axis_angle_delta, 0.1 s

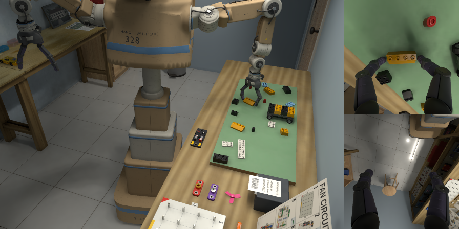R 404 -369 404, 0 0 -100, 0 100 0, 126, tips 0 -74 146, 0 74 147. L -45 543 38, 0 0 -100, 68 74 0, 72, tips 0 44 146, 0 -44 147. Base. Camera 1374 272 892, -82 -10 -57, -12 99 0

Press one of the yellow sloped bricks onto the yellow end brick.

right position: 0.0 0.0 0.0; rotation: 1.00 0.02 0.01 0.1
left position: 0.0 0.0 0.0; gripper: 6.3; thumb: 0.0 -0.4 0.0; index: 0.0 0.5 0.0
base: 0.0 0.0 0.0
